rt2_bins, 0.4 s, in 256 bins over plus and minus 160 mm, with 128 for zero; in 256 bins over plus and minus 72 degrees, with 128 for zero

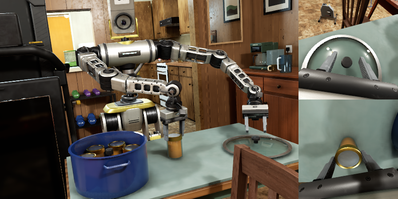R 460 74 111, -14 -1 -99, 22 -97 -2, 70. L 539 431 94, 61 -46 -65, -61 -79 -1, 62. Base. Camera 1526 -345 492, -94 28 -18, 30 95 -9

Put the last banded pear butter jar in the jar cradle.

0 133 121 177 127 127 117 129 128 128 128 128 128 128 112 128 128 128
